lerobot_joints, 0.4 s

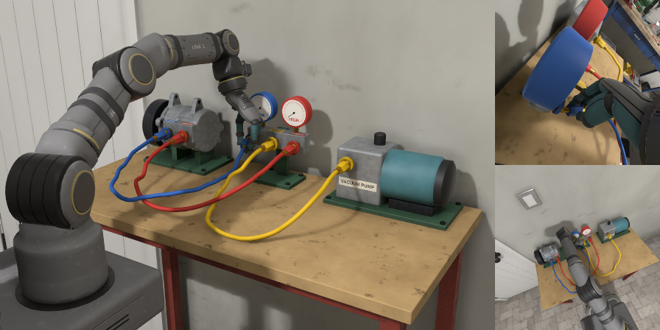R joints -19 56 -27 42 1 90 107, 599 23 105, 9 25 -96, -25 -93 -26, 4, tips -2 37 99, 19 50 107, 0 59 109. Torso joints 486. Base. Camera -438 -690 513, 77 53 -35, 56 -83 -2
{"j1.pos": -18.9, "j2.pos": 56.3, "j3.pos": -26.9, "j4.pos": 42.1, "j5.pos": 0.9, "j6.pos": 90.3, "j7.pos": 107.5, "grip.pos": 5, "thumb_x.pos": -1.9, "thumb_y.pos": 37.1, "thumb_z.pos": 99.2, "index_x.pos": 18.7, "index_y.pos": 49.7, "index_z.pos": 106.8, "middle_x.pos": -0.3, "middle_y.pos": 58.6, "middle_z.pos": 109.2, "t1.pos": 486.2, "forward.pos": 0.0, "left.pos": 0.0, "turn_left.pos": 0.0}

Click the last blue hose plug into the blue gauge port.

{"j1.pos": -18.8, "j2.pos": 56.6, "j3.pos": -26.8, "j4.pos": 40.8, "j5.pos": 1.1, "j6.pos": 90.0, "j7.pos": 107.4, "grip.pos": 0, "thumb_x.pos": 17.2, "thumb_y.pos": 68.4, "thumb_z.pos": 80.0, "index_x.pos": 15.2, "index_y.pos": 17.2, "index_z.pos": 87.8, "middle_x.pos": 4.6, "middle_y.pos": 28.1, "middle_z.pos": 95.2, "t1.pos": 486.5, "forward.pos": 0.7, "left.pos": 0.4, "turn_left.pos": 0.1}
